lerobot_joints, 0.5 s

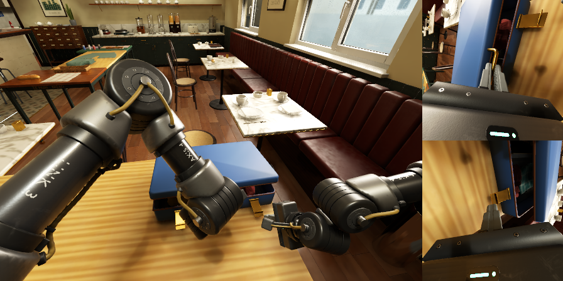R joints 93 35 -118 136 -48 -55 -112, 471 -156 97, 59 28 -76, 74 18 65, 0. L joints 109 -12 -128 122 -72 -49 -36, 514 5 146, 75 -18 -63, -66 -16 -74, 8. Torso joints 706. Base. Head 4 36. Camera 138 6 638, 81 6 -59, 7 -100 0
{"right_j1.pos": 92.7, "right_j2.pos": 35.1, "right_j3.pos": -118.5, "right_j4.pos": 136.2, "right_j5.pos": -48.1, "right_j6.pos": -55.0, "right_j7.pos": -112.2, "right_grip.pos": 0, "left_j1.pos": 109.1, "left_j2.pos": -12.3, "left_j3.pos": -127.8, "left_j4.pos": 122.1, "left_j5.pos": -72.2, "left_j6.pos": -49.0, "left_j7.pos": -35.7, "left_grip.pos": 7, "t1.pos": 705.9, "forward.pos": 0.0, "left.pos": 0.0, "turn_left.pos": 0.0, "pan.pos": 4.0, "tilt.pos": 35.9}

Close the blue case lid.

{"right_j1.pos": 92.7, "right_j2.pos": 35.0, "right_j3.pos": -118.5, "right_j4.pos": 136.1, "right_j5.pos": -48.1, "right_j6.pos": -54.9, "right_j7.pos": -112.2, "right_grip.pos": 0, "left_j1.pos": 107.6, "left_j2.pos": -12.3, "left_j3.pos": -128.4, "left_j4.pos": 121.0, "left_j5.pos": -71.7, "left_j6.pos": -49.1, "left_j7.pos": -37.4, "left_grip.pos": 5, "t1.pos": 705.9, "forward.pos": 0.1, "left.pos": 0.0, "turn_left.pos": 0.0, "pan.pos": 3.9, "tilt.pos": 36.1}
